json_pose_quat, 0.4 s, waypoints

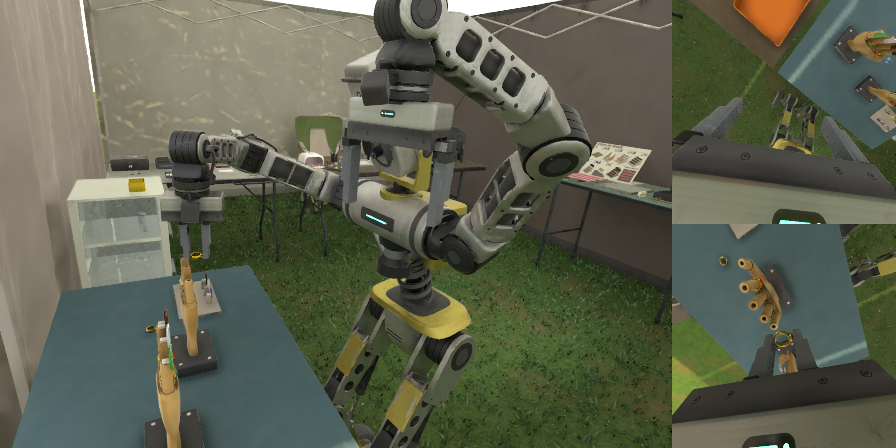R 513 -81 279, 0 0 -100, -91 42 0, 25. L 390 330 478, 0 0 -100, 28 -96 0, 110. Base. Camera 716 672 612, -55 -76 -33, -82 57 5
{"right": {"position": [0.513, -0.081, 0.279], "rotation": [0.000, 0.540, -0.841, 0.001], "gripper": 0.025}, "left": {"position": [0.390, 0.330, 0.478], "rotation": [0.001, 0.990, 0.140, 0.002], "gripper": 0.110}, "base": [0.000, 0.000, 0.000]}

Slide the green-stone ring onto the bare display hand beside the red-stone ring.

{"right": {"position": [0.525, -0.111, 0.293], "rotation": [0.002, 0.648, -0.762, 0.001], "gripper": 0.000}, "left": {"position": [0.389, 0.330, 0.478]}}
